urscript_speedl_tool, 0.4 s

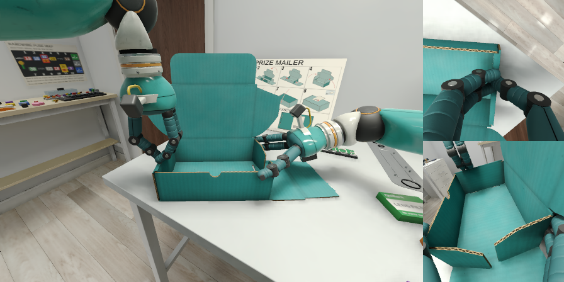R 97 196 309, -94 35 4, 11 17 98, 126, tips 0 -92 135, 12 78 145, -12 75 147. L -102 165 265, 3 100 0, -100 3 -3, 0, tips 0 5 143, 12 1 143, -12 -5 145. Base. Head -3 27. Camera 252, 0 45 89, 100 0 0

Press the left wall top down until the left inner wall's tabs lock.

speedl(in_tool([-0.001, -0.003, 0.000, -0.03, 0.00, 0.00]), a=5) # right
rq_move(0) # right
set_thumb([0.000, -0.030, -0.022]) # right
set_index([0.000, -0.004, -0.001]) # right
set_middle([0.000, 0.000, 0.000]) # right
speedl(in_tool([-0.001, 0.000, 0.000, 0.00, 0.00, 0.00]), a=5) # left
rq_move(254) # left
set_thumb([0.000, -0.009, -0.005]) # left
set_index([0.000, 0.007, -0.003]) # left
set_middle([0.000, 0.005, -0.003]) # left
set_base([0.000, 0.000, 0.000])
set_head([0.00, 0.00])
